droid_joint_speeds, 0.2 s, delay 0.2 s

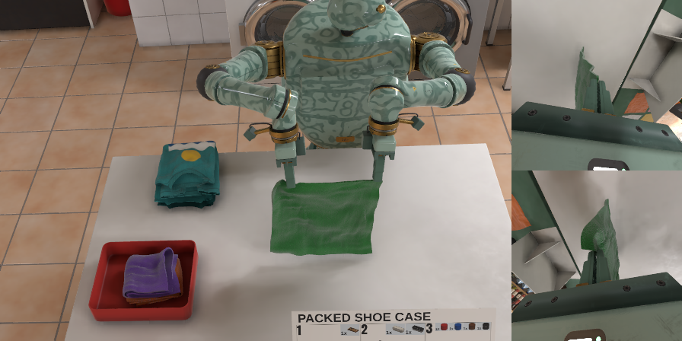R joints 129 28 -91 73 -117 113 98, 634 -168 295, 27 7 -96, -96 0 -27, 3. L joints 122 8 -75 60 132 -126 9, 630 42 305, 26 -7 -96, 97 3 26, 2. Torso joints 208. Base. Camera 1751 -129 1455, -70 -8 -71, -3 100 -8

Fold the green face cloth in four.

[-0.05, 0.18, 0.03, 0.42, -0.05, -0.04, 0.25, 1.00, -0.05, 0.16, -0.07, 0.44, 0.04, 0.06, 0.24, 1.00, 0.000, 0.000, 0.000, 0.00]
